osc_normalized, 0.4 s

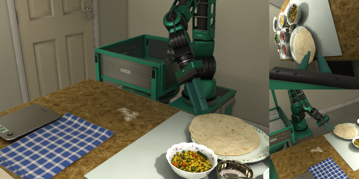R 435 -447 964, 56 -26 -79, -71 33 -62, 34. Camera 880 -1370 1480, -58 71 -41, 77 64 0

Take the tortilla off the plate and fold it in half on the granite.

[0.082, -0.038, -0.082, 0.000, 0.000, 0.000, 0.46]
